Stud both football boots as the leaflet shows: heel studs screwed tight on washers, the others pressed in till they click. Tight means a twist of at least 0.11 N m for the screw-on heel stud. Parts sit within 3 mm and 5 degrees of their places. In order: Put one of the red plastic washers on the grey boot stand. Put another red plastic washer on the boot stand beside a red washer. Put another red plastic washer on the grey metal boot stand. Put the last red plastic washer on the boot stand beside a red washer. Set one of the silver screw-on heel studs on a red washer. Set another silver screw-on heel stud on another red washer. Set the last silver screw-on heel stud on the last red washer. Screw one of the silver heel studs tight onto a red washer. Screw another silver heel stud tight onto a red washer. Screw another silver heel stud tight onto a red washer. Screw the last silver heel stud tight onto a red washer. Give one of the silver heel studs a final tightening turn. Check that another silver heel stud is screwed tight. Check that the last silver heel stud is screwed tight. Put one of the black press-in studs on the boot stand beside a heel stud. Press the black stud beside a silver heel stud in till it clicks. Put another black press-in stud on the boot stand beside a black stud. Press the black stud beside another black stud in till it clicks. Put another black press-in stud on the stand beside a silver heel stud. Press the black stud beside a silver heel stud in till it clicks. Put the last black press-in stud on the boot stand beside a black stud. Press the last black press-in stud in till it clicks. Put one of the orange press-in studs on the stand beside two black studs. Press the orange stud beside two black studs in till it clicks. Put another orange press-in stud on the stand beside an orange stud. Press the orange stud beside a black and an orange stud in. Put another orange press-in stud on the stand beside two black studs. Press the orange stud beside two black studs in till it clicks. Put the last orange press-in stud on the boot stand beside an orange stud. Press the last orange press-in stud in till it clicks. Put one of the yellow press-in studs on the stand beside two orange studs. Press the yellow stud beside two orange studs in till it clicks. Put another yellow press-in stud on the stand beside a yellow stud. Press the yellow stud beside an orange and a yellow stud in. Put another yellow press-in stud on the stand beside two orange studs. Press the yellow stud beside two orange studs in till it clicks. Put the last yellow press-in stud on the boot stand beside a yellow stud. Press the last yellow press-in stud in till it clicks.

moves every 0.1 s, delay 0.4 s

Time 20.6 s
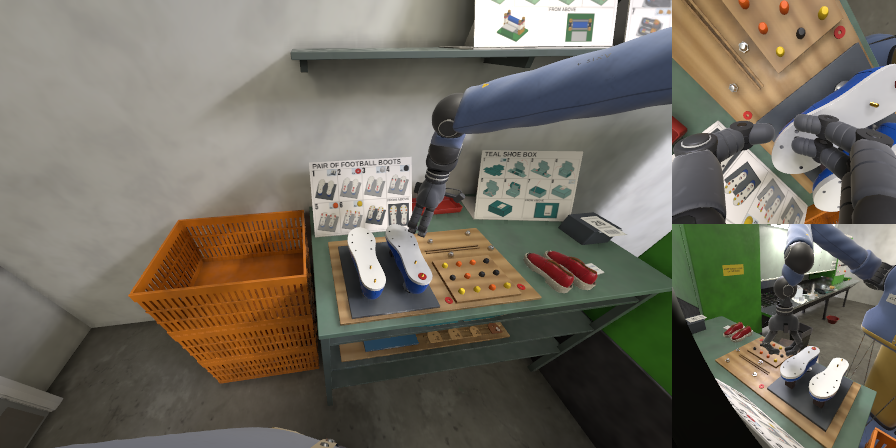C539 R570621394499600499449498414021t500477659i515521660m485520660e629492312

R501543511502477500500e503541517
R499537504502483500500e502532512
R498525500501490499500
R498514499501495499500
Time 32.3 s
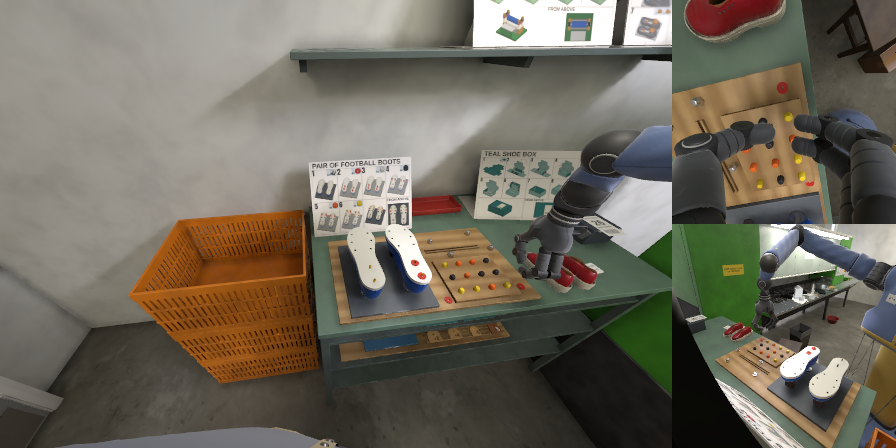C539 R641634360499600499489499401020t500478658i515521660m485520660e676509264

R498506500
R498501500501499499500
hold
hold
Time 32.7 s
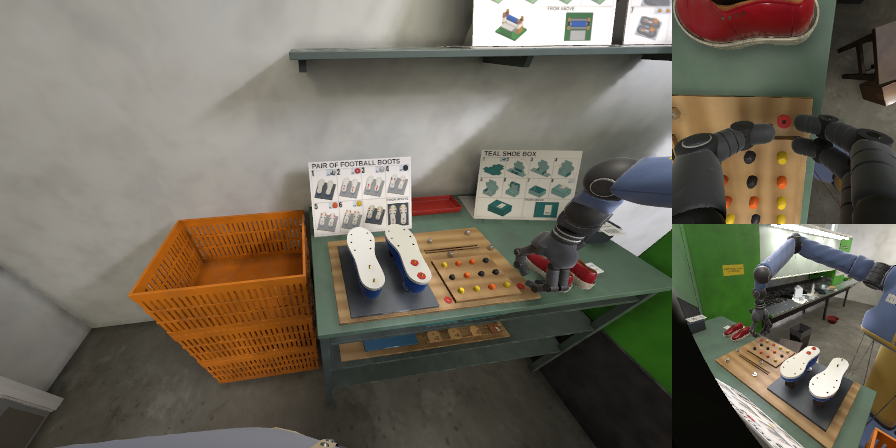C539 R650649360499600500511500401020t500478658i515521660m485520660e680519264

hold
R497507500e503514502
R496515500e506526502
R498516499
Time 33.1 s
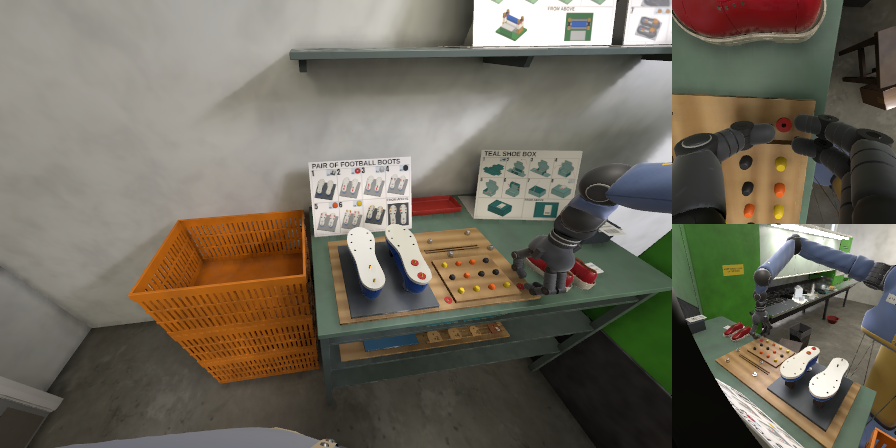C539 R650651360500600500512500401020t500478658i515521660m485520660e680520264

R500509499
R499502499
R498500499
Rt500504500i500496500m500496500
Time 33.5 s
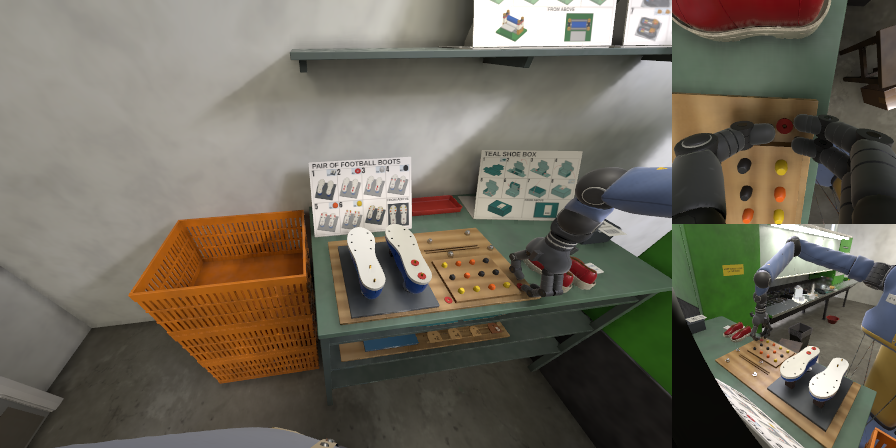C539 R650654360500600500512500401020t500478658i515521660m485520660e681525265

Rt500505500i500495500m500495500
hold
Rt500503500i500496500m500496500
Rt500503501i500496501m500496501
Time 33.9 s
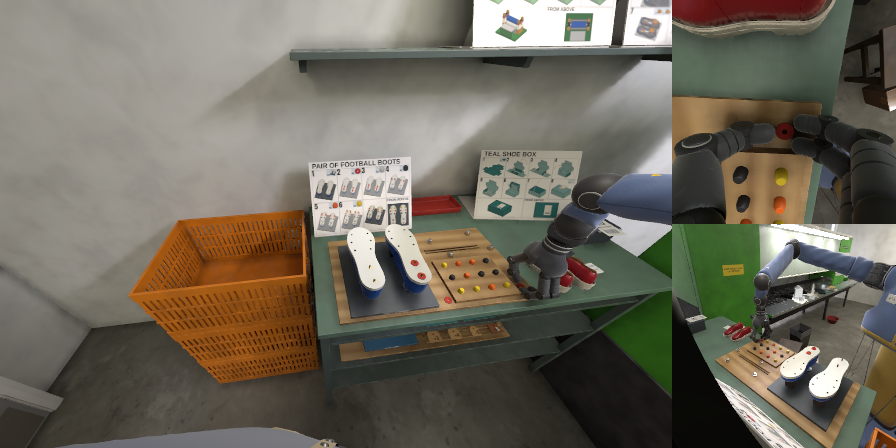C539 R650657360500600500512500401020t500478658i515520660m485520660e681527265

Rt500498500i500496500m500496500
Rt500498500i500495500m500495500
Ri500494500m500494500
Ri500495500m500495500
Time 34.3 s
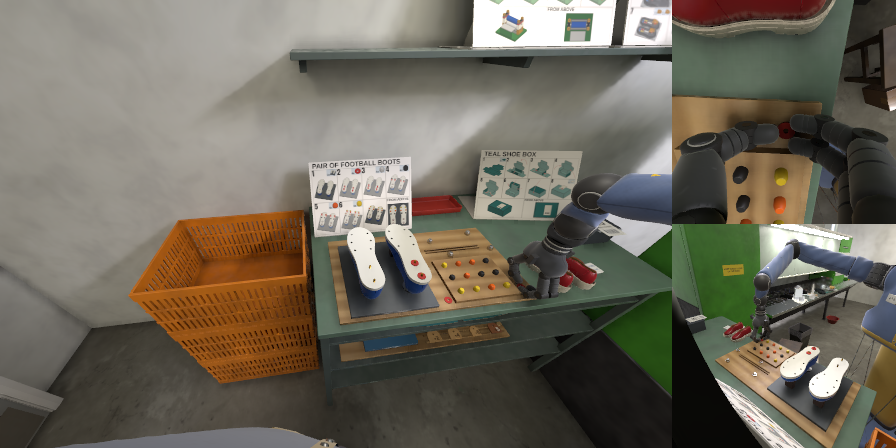C539 R650657360500600500512500401011t500482658i515516660m485516660e681527265

Ri500495500m500495500
Rt500502499i500499499m500499499
Rt500505498i500498498m500498498
Ri500498498m500497498
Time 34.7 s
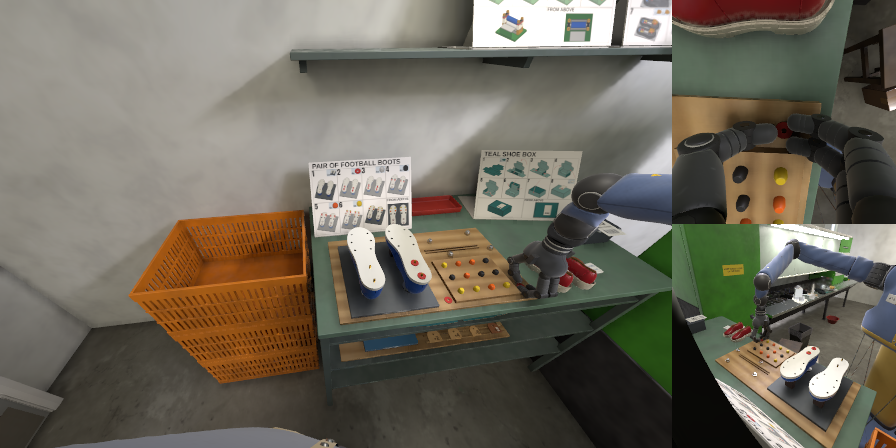C539 R650657360500600500512500401010t500480659i515513660m485513660e682527265

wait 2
R499495499500501500500
R498489499500502500500
R496480499500504500500
R492472499500506500500
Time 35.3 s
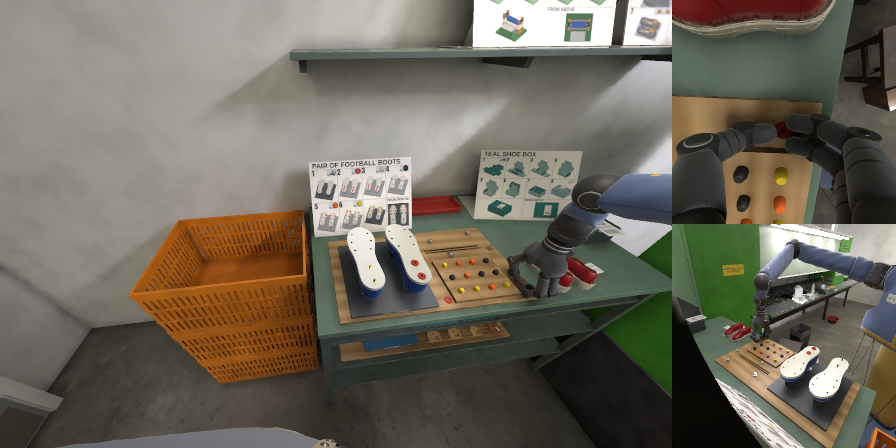C539 R650657360500600500512500401010t500480659i515512660m485512660e682527265

R482464498500510500500
R471459497500513500500e494481502
R461462496499515500500e493483506
R454467496499516500500e492487510
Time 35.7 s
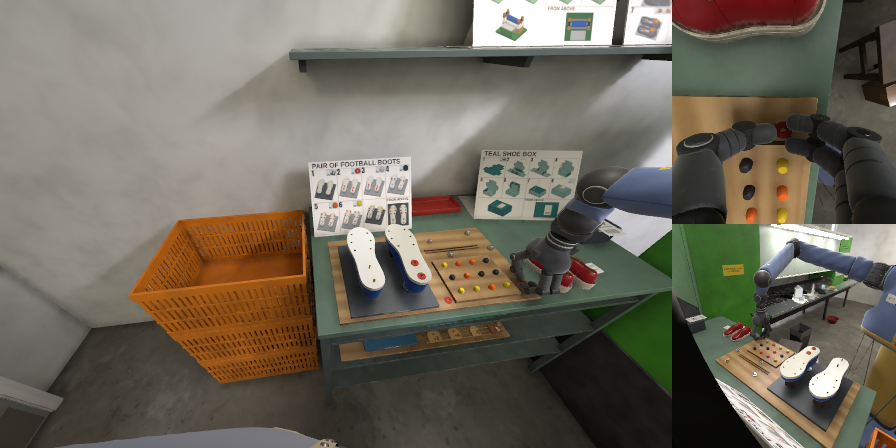C539 R649651360500600500508500400010t500480659i515512660m485512661e681525264

R450474496499517500500e490487514
R448478495499517500500e484476518
R447483495499518500500e484478519
R446485495500518501500e484485520
